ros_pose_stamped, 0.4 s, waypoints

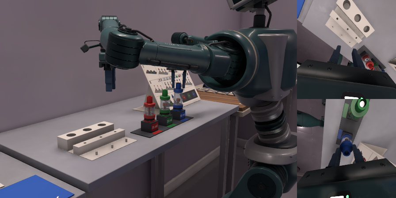R 406 -107 163, 0 0 -100, 86 50 0, 36. L 420 320 216, 0 0 -100, 50 -87 0, 36. Base. Camera -305 1053 406, 59 -78 -22, -79 -61 0
right_pose: {position: {x: 0.4064, y: -0.1069, z: 0.1629}, orientation: {x: 0.498, y: 0.867, z: 0.001, w: 0.000}}
right_gripper: {position: 0.0360}
left_pose: {position: {x: 0.4198, y: 0.3201, z: 0.2162}, orientation: {x: -0.966, y: -0.260, z: -0.001, w: 0.001}}
left_gripper: {position: 0.0360}
base: {forward: 0.0000, left: 0.0000, turn_left: 0.000}

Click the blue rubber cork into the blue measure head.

right_pose: {position: {x: 0.4062, y: -0.1099, z: 0.1921}, orientation: {x: 0.498, y: 0.867, z: 0.001, w: 0.000}}
left_pose: {position: {x: 0.4197, y: 0.3200, z: 0.2163}, orientation: {x: -0.966, y: -0.259, z: -0.001, w: 0.001}}
base: {forward: 0.0002, left: -0.0002, turn_left: 0.000}
